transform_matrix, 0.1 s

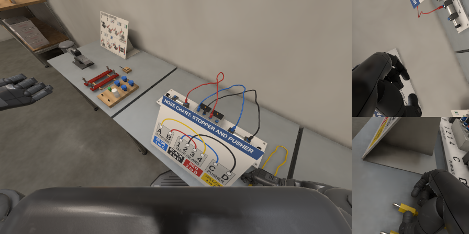R 97 -335 7, -20 24 -95, 78 63 0, 17, tips 17 25 106, 17 69 108, 6 44 74, -10 40 66, -21 39 59. L 372 449 368, 96 -2 -27, 0 100 -5, 16, tips 17 -26 106, 17 -69 108, 6 -44 74, -10 -40 66, -21 -39 60. Base. Head 0 56. Camera 65 0 640, 55 0 -83, 0 -100 0
right matrix: -0.597 0.778 -0.198 0.097 0.739 0.629 0.243 -0.335 0.313 -0.001 -0.950 0.007; gripper: 0.017; thumb: 0.017 0.025 0.106; index: 0.017 0.069 0.108; middle: 0.006 0.044 0.074; ring: -0.010 0.040 0.066; little: -0.021 0.039 0.059
left matrix: -0.275 0.000 0.961 0.372 -0.052 0.999 -0.015 0.449 -0.960 -0.054 -0.275 0.368; gripper: 0.016; thumb: 0.017 -0.026 0.106; index: 0.017 -0.069 0.108; middle: 0.006 -0.044 0.074; ring: -0.010 -0.040 0.066; little: -0.021 -0.039 0.060
base: 0.000 0.000 0.000
head: -0.002 0.976

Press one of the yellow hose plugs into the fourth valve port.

right matrix: -0.597 0.778 -0.196 0.096 0.739 0.629 0.241 -0.335 0.311 -0.001 -0.950 -0.003; middle: 0.006 0.044 0.073; ring: -0.010 0.041 0.065; little: -0.022 0.039 0.059
left matrix: -0.276 0.000 0.961 0.371 -0.052 0.999 -0.015 0.449 -0.960 -0.054 -0.276 0.368; thumb: 0.017 -0.025 0.106; ring: -0.010 -0.040 0.065; little: -0.022 -0.040 0.059
head: -0.001 0.973
